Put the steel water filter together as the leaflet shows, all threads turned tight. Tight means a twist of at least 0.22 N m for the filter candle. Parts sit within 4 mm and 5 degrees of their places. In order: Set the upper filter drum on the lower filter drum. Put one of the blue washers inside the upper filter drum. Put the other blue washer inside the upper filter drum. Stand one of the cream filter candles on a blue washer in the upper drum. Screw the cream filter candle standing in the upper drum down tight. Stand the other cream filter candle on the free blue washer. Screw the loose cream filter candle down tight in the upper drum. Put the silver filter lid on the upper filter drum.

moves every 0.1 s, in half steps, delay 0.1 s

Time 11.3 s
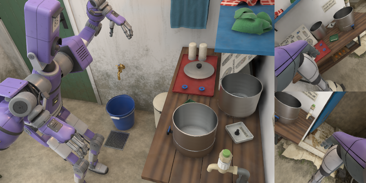C542 R422663365500600500591500459096t515488623i521606624m504606625r487607622e340652347 L460648534500600500409500541096t515512623i521394624m504394625r487393622e413655587

hold
R500496500 L500496500
R500484500e505494497 L500486500e513494498
R500470500e510484498 L499470502e520486496
R500458500498500499500e515482497 L499458502498500499500e526476494
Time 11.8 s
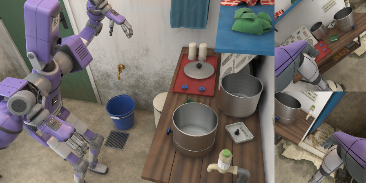C542 R421660365500600500591500459096t515488623i521606624m504606625r487607622e341651347 L460646534500600500409500541096t515512623i521394624m504394625r487393622e414654587

R499464502e511484499 L498464499e520476496
R499470502e507482501 L500470500e510476498
R498474499e504482501 L500474500e506476500
R500476500e502482501 L499478502e502478501
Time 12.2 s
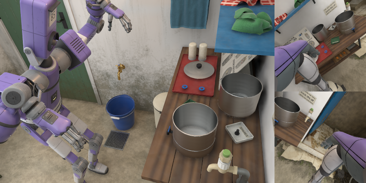C542 R421653365501600499591499459096t515488623i521606624m504606625r487607622e343647346 L460638534501600499409501541096t515512623i521394624m504394625r487393622e418649586

R500472500e502478501 L497474500501500498500e502474501
R500470500e500474503 L500472500e500474500
R500470500e500474503 L500470500e500472500
R500472500500500500500e499476502 L500472500e500472503
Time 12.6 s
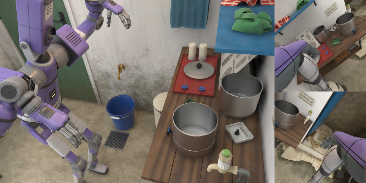C542 R421646365501600500591499459096t515488623i521606624m504606625r487607622e344642347 L460632534501600500409501541096t515512623i521394624m504394625r487393622e418644585

R499468502e500474503 L500468500e500470500
R499468502e500474503 L499468502e499470502
R500468500e499472504 L497468500e497468500
R500464500e496466505 L498464499498500499500e496464502
